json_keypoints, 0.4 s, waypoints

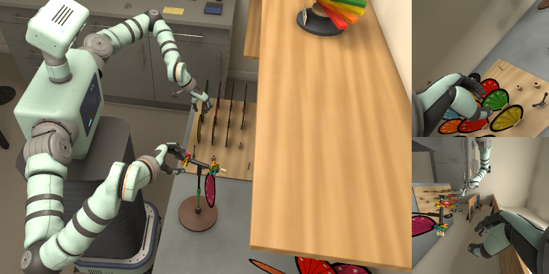R 415 -283 1281, 70 22 -67, -8 97 23, 26, tips 13 20 104, 20 59 106, 5 58 105. L 445 214 993, 2 -1 -100, -99 10 -2, 26, tips 12 -20 104, 20 -58 105, 5 -59 105. Base. Camera 480 -810 1994, -1 66 -75, 100 5 3
{"right": {"points": [330.8, -310.1, 1362.2, 417.2, -305.4, 1276.0, 413.5, -261.3, 1286.6], "thumb": [12.7, 20.3, 104.3], "index": [19.9, 58.5, 105.5], "middle": [5.4, 58.3, 104.8]}, "left": {"points": [443.5, 215.4, 1113.2, 422.5, 216.2, 992.8, 468.4, 211.4, 993.6], "thumb": [12.4, -19.8, 104.4], "index": [19.7, -58.3, 105.1], "middle": [5.0, -58.8, 104.9]}, "base": [0.0, 0.0, 0.000]}

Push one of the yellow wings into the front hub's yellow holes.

{"right": {"points": [331.0, -310.1, 1362.2, 417.4, -305.5, 1275.9, 413.6, -261.3, 1286.6], "thumb": [12.8, 20.1, 104.3], "index": [19.9, 58.2, 105.1], "middle": [5.3, 58.5, 104.9]}, "left": {"points": [435.9, 229.7, 1066.8, 414.4, 231.6, 946.5, 460.7, 227.5, 947.1], "thumb": [12.4, -19.9, 104.4], "index": [19.7, -58.6, 104.8], "middle": [5.0, -58.9, 104.9]}}
